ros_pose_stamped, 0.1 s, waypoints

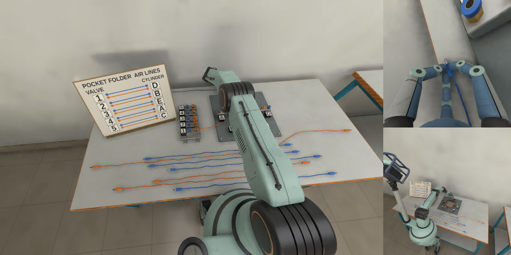R 759 -104 816, 35 -60 -72, -37 62 -69, 9, tips 0 -9 145, 14 5 145, -13 5 145. Base. Head -5 60. Camera 35 204 1551, 50 -4 -87, -9 -100 0
pose: {position: {x: 0.7591, y: -0.1039, z: 0.8159}, orientation: {x: -0.245, y: 0.895, z: -0.360, w: 0.099}}
gripper: {position: 0.0089}
thumb: {thumb_x: 0.0000, thumb_y: -0.0094, thumb_z: 0.1445}
index: {index_x: 0.0135, index_y: 0.0049, index_z: 0.1452}
middle: {middle_x: -0.0128, middle_y: 0.0046, middle_z: 0.1453}
base: {forward: 0.0000, left: 0.0000, turn_left: 0.000}
head: {pan: -0.087, tilt: 1.046}

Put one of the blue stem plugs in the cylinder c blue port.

pose: {position: {x: 0.7597, y: -0.1038, z: 0.8381}, orientation: {x: -0.245, y: 0.895, z: -0.360, w: 0.099}}
gripper: {position: 0.0000}
thumb: {thumb_x: 0.0000, thumb_y: -0.0067, thumb_z: 0.1434}
index: {index_x: 0.0058, index_y: 0.0035, index_z: 0.1426}
middle: {middle_x: -0.0050, middle_y: 0.0030, middle_z: 0.1426}
base: {forward: 0.0000, left: 0.0003, turn_left: 0.000}
head: {pan: -0.094, tilt: 1.041}
